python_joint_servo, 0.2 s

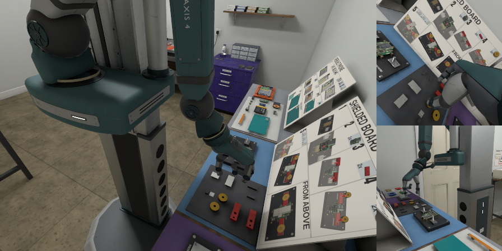R joints -95 41 133 -31 0, 5 436 85, 0 0 -100, -9 100 0, 34, tips 15 13 124, 15 80 126, 6 44 74. Torso joints 768. Base. Camera 360 441 483, -75 -31 -58, -40 91 4
arm.servo_j([-1.662, 0.714, 2.319, -0.536, 0.002])
arm.gripper.move(0.034)
arm.move_thumb(0.015, 0.013, 0.124)
arm.move_index(0.015, 0.080, 0.126)
arm.move_middle(0.006, 0.044, 0.074)
torso.move(0.768)
base.move(0.000, 0.000, 0.000)

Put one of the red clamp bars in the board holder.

arm.servo_j([-1.661, 0.714, 2.319, -0.536, 0.001])
arm.move_index(0.015, 0.081, 0.126)
base.move(-0.006, 0.000, -0.044)
